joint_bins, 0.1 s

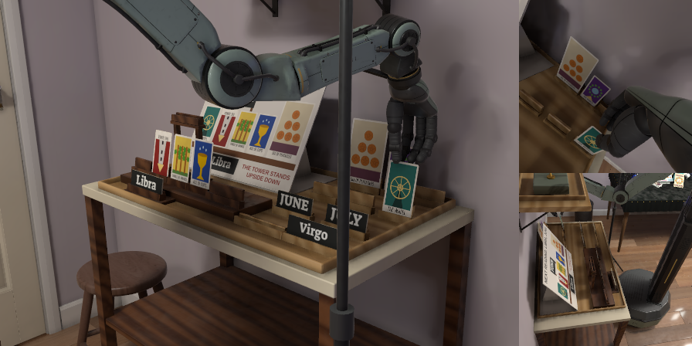R joints -5 37 68 12 -80 -24, 750 115 963, -15 -8 -99, 85 50 -17, 18, tips 19 38 148, 27 75 150, 5 75 149, -16 75 145. Torso joints 747. Base. Camera 93 -927 1272, 30 91 -27, 95 -32 -3

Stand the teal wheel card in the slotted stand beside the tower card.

128 126 127 128 131 127 38 128 129 128 128 128 128 128 127 128 128 127 128 128 128 128 128
